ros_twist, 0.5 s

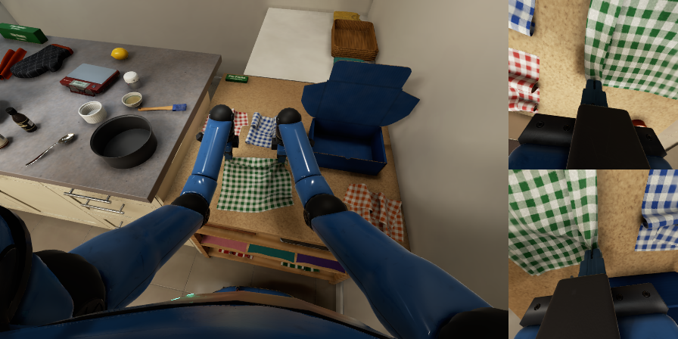R 646 -36 62, 6 0 -100, 100 4 6, 2. L 637 177 62, 6 0 -100, -100 -4 -6, 1. Base. Head 7 56. Camera 101 8 784, 55 7 -83, 12 -99 0

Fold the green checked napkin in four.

right_twist: {linear: {x: 0.030, y: 0.001, z: -0.009}, angular: {x: 0.00, y: -0.03, z: 0.03}}
right_gripper: {position: 0.000}
left_twist: {linear: {x: 0.025, y: 0.000, z: -0.008}, angular: {x: 0.00, y: -0.03, z: 0.03}}
left_gripper: {position: 0.001}
cmd_vel: {linear: {x: 0.000, y: 0.000}, angular: {z: 0.000}}
head: {pan: 0.00, tilt: 0.00}
